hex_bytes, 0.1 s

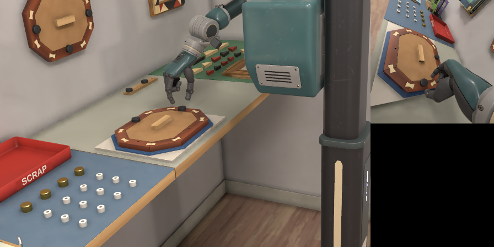R -64 512 1473, -3 100 -2, -88 -3 -47, 22, tips 15 21 124, 15 73 125, 6 43 74, -10 40 66, -21 39 60. Base. Camera 577, -4 38 93, 100 9 0

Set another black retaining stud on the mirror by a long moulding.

6DD7EB7FB7FC7F9902C3D800800800800800800800800800800800800800800800800800800
